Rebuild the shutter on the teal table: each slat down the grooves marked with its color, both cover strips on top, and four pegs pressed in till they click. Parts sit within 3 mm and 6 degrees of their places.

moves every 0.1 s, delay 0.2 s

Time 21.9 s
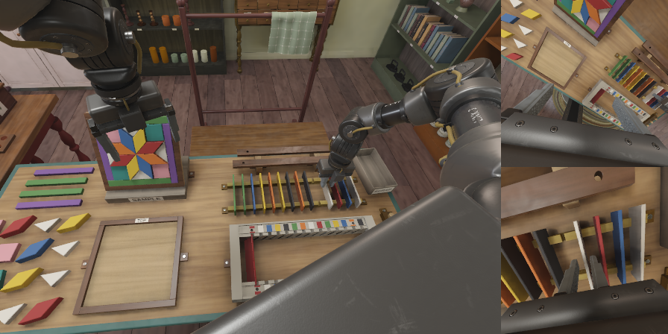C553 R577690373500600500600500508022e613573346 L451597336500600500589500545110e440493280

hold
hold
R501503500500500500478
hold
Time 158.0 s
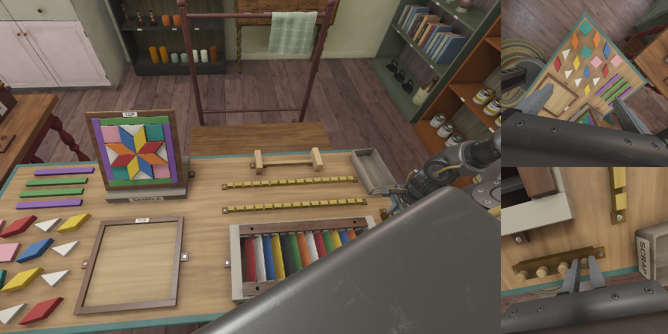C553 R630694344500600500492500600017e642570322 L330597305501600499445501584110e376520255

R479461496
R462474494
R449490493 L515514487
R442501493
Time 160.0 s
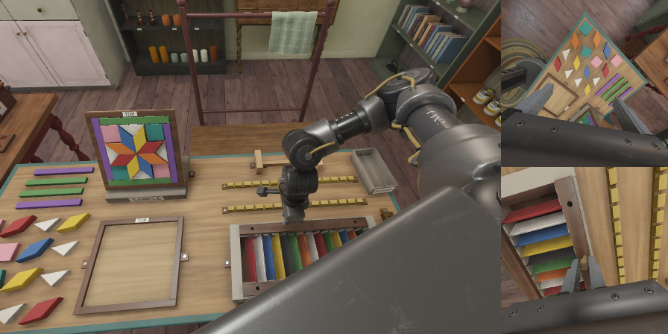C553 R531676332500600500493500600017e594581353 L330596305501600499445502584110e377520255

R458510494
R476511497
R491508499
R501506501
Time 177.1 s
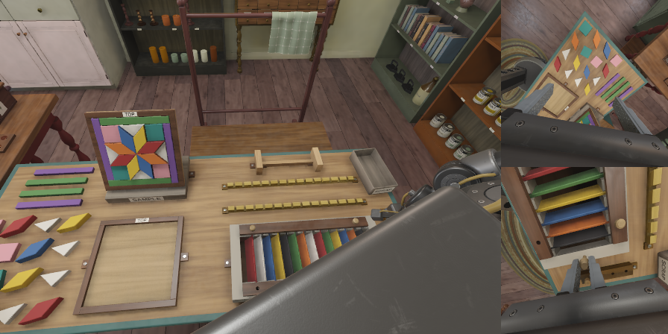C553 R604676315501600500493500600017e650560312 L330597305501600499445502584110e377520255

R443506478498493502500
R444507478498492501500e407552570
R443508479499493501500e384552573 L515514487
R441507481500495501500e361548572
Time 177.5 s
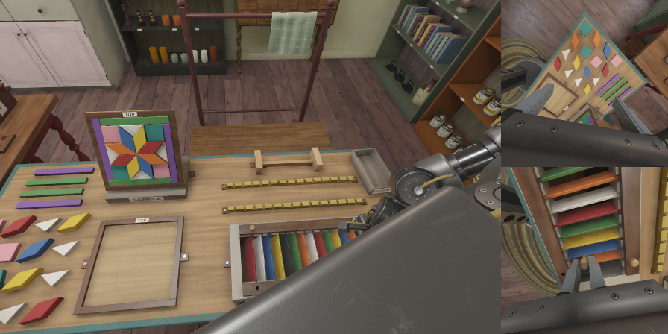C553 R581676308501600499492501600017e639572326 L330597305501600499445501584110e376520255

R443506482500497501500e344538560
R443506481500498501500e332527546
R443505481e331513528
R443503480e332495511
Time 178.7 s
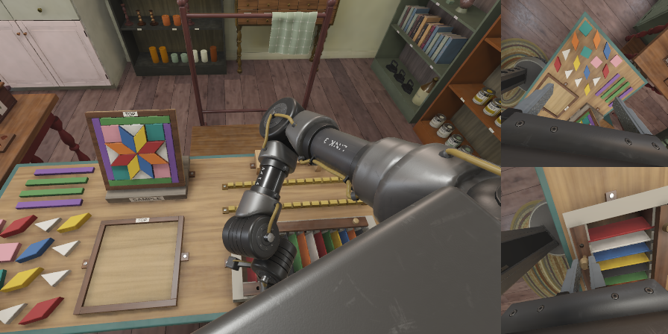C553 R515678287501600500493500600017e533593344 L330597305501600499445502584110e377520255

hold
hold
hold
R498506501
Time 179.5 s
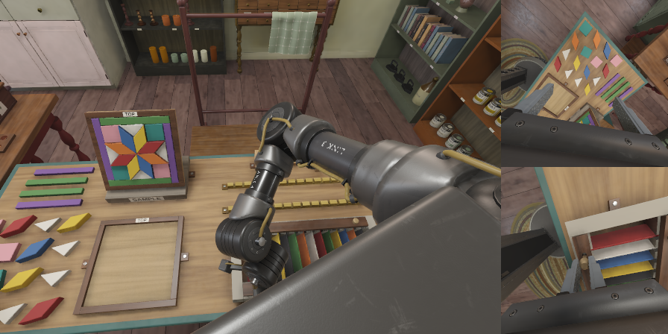C553 R512681286500600500493500600017e533594343 L330597305501600499445502584110e377520255

R502511500
R502511500
R502510500500500500510
R501508500500500501508
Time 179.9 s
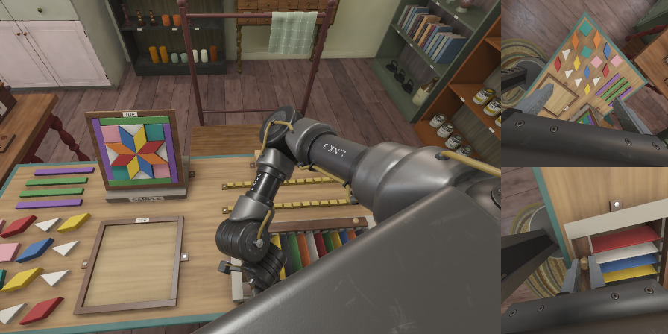C553 R511684286500600500493500600017e534596343 L330596305501600499445502584110e377520255

hold
hold
hold
R502495500
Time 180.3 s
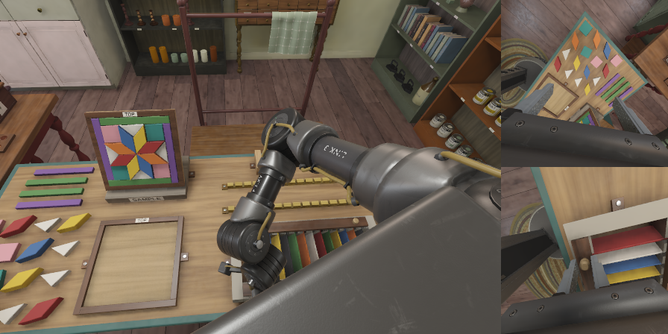C553 R511685286500600500493500600025e535598342 L330597305501600499445502584110e377520255

R502489500
R502490500
R502495500
hold
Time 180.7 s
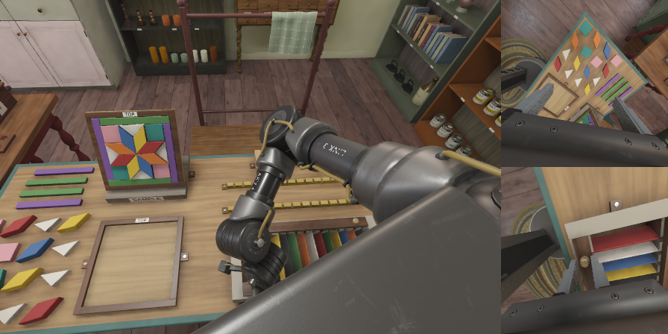C553 R511682286499600499493500600025e534596343 L330596305501600499445502584110e377520255

hold
hold
R502503500501500500475
hold
R502503500
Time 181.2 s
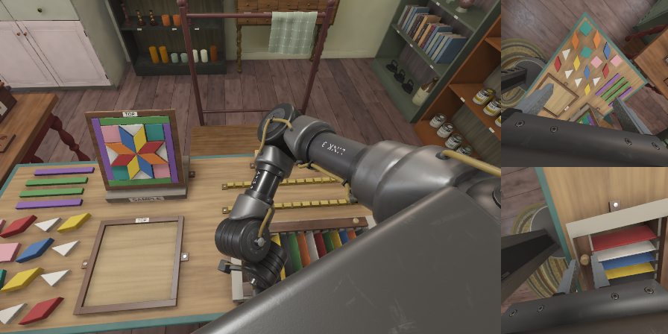C553 R511681286500600499493500600025e533595343 L330596305501600499445502584110e377520255

hold
R502503501
hold
R502504501
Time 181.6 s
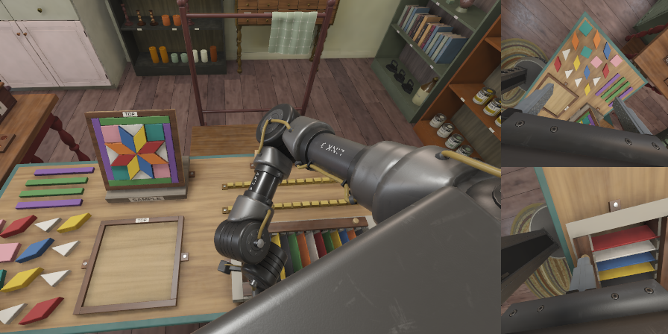C553 R511681286500600500493500600000e532595343 L330597305501600499445502584110e377520255

R502505500 L516514486
R502508500
R502510500
R502512501
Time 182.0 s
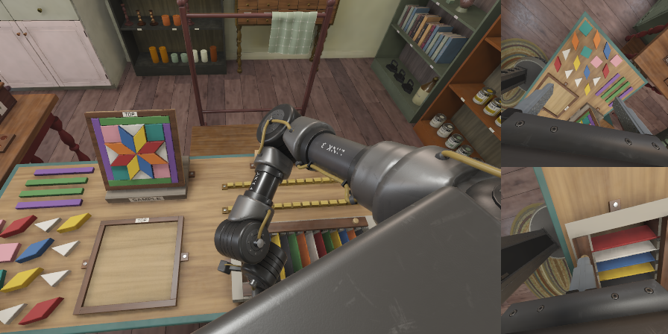C553 R511682286500600500493500600000e532595343 L330596305501600499445502584110e377520255

R502514501
R502517501
R502519501500500500500
R502515501
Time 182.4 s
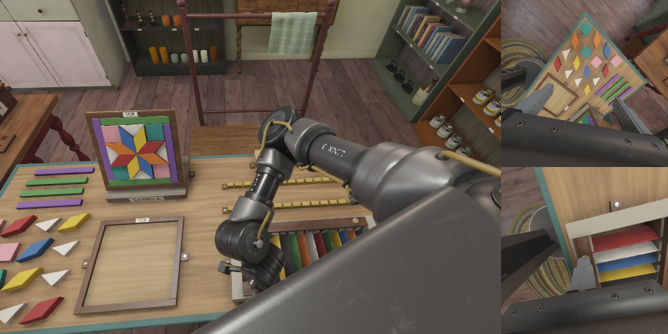C553 R511683286500600500493500600000e533596343 L330596305501600499445501583110e376520255

R502514501
hold
hold
hold
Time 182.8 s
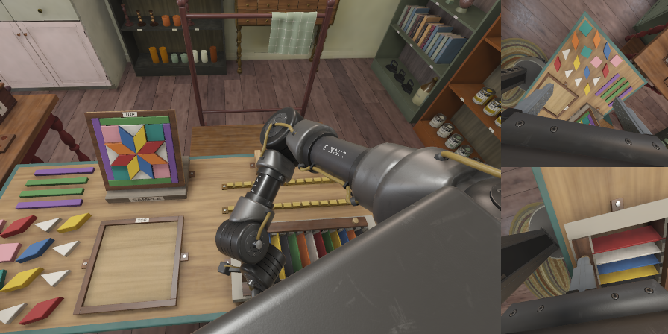C553 R511685287500600500493500600000e534597343 L330596305501600499445501583110e376520255

R505499501
R511487502
R528485507e491479507
R546492511500500500527e511484513
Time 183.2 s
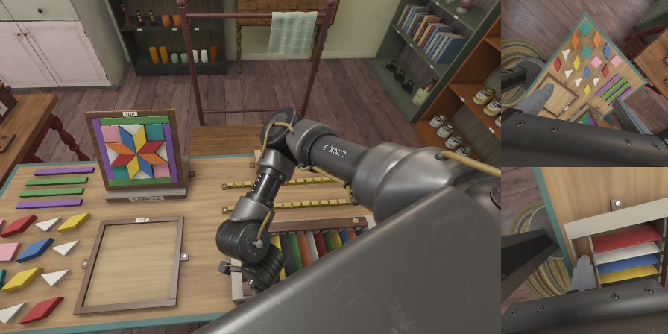C553 R512683286500600500493500600000e534597343 L330596305501600499445501583110e377520255

R558501514
R562505515
R561507517
R560508516
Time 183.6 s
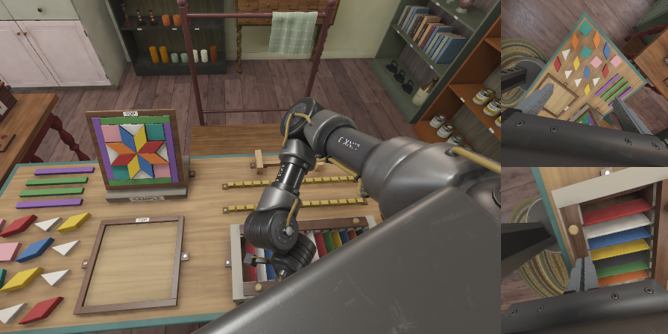C553 R529679290500600500493500600011e546595348 L330596305501600499445501584110e377520255

R558508515499498501500e572491501
R560508513498493501500e581488491
R563508512497491501500e581482483
R561509510497492502500e569476479
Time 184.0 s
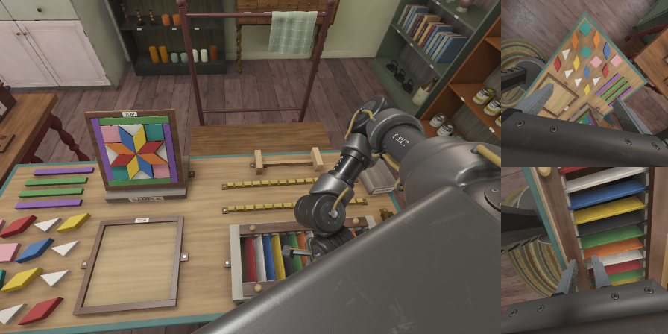C553 R551680295501600501492500600027e584595349 L330596305501600499445502584110e377520254

R556508511498494504500e556472477
R555507512499495504500
R557507512499495503500
R557507511499497503500
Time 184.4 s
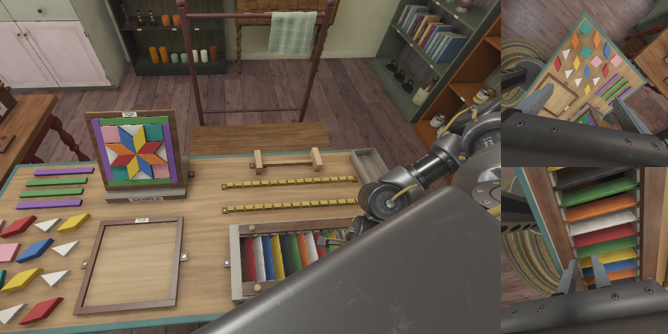C553 R573681301501600500494500600027e626584333 L330596305501600499445501584110e376520255

R558507510499499502500
R560506509499501501500
R560506509
R559506510
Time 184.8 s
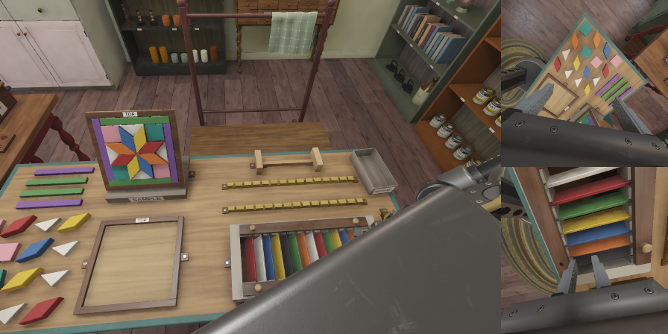C553 R597681306500600500493500600027e646568318 L330597305501600499445502584110e377520255

R557507511499501500500
R555509512
R549517510
R539525508
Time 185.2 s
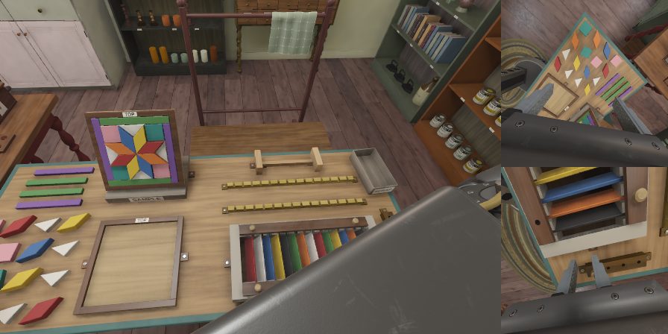C553 R619681312500600500493500600027e652558309 L330596305501600499445501584110e376520255

R524524505
R512517502500501500500
hold
hold
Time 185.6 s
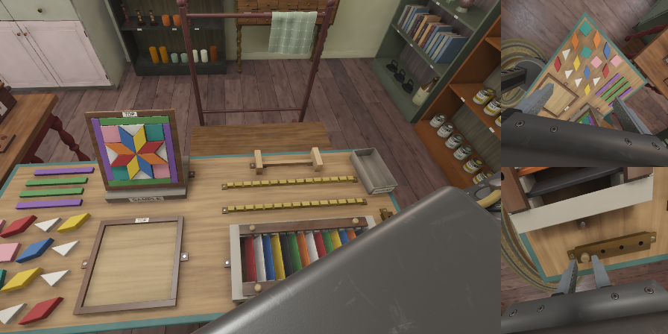C553 R632688314500600499493501600027e651560310 L330596305501600499445502584110e376520255

hold
hold
hold
R502512499
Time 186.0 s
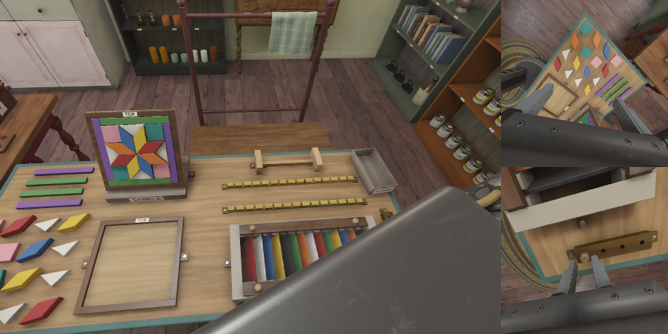C553 R633688315500600500493500600027e651561311 L330597305501600499445501584110e377520255

R502518499
R501521498
R501518499
R502513498
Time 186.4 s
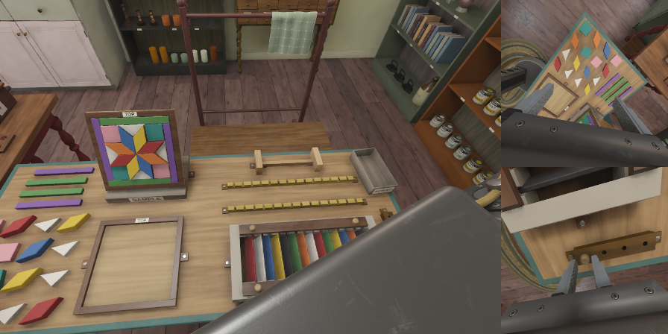C553 R633691315500600500493500600027e650563312 L330597305501600499445501584110e376520255

R502508499
hold
R502505499500500500473
hold
hold
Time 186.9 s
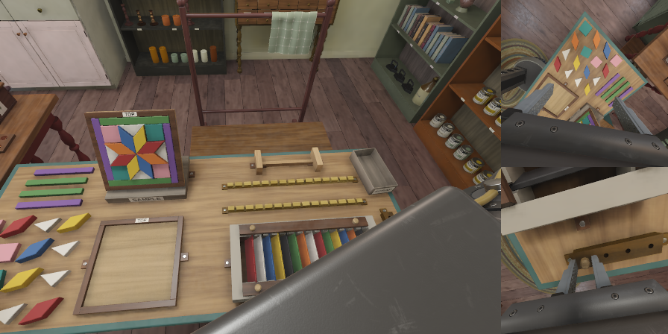C553 R632694314500600500493500600027e649567313 L330597305501600499445502584110e376520255

hold
hold
hold
R502503499
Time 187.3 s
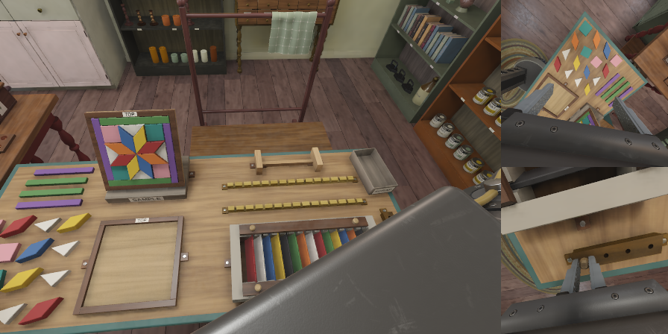C553 R633694314500600500492500600017e649567313 L330597305501600499445502584110e376520255

R501491499
R501477499
R498465497
R492463491499502501500
R478473483e510476480 Le505525522
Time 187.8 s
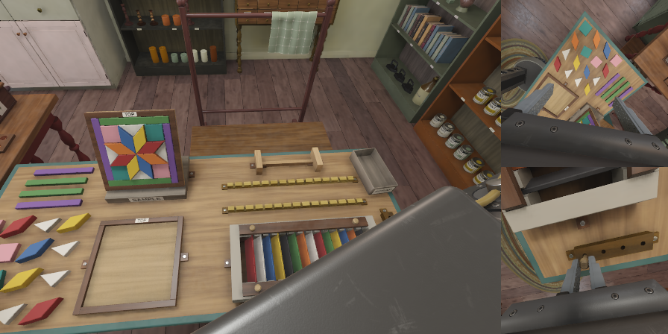C553 R632687314501600500492500600017e651562311 L330597305501600499445502584110e376520254

R466488474
R458500470
R458505467
R458506466498501500500
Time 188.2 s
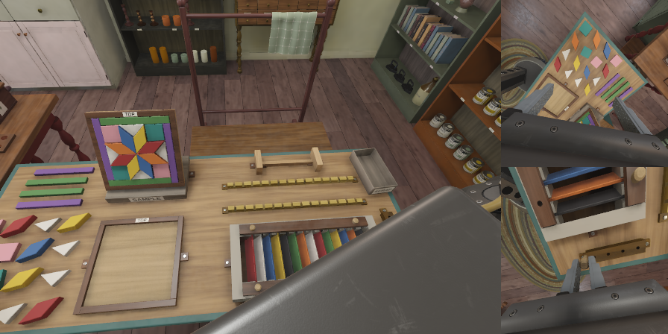C553 R622676308500600500493500600017e655552304 L330597305501600499445501584110e376520255

R459507467498501501500
R463510471
R471514476
R482514483
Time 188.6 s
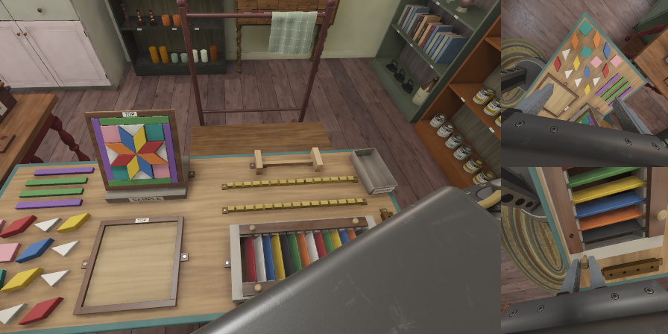C553 R605677297500600500493500600017e652559309 L330597305501600499445502584110e376520255

R493512492
R499509495
hold
hold
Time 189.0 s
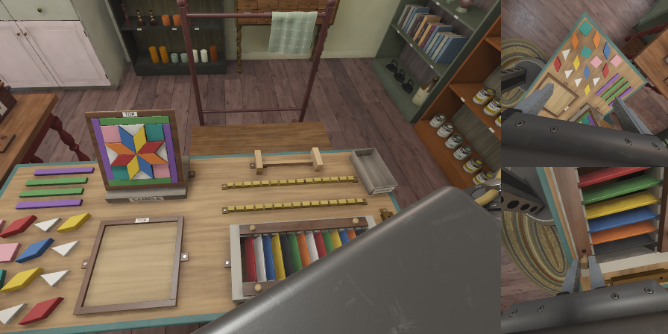C553 R599680292501600499493501600017e649566313 L330597305501600499445502584110e377520255

L515514486
hold
hold
R496508497
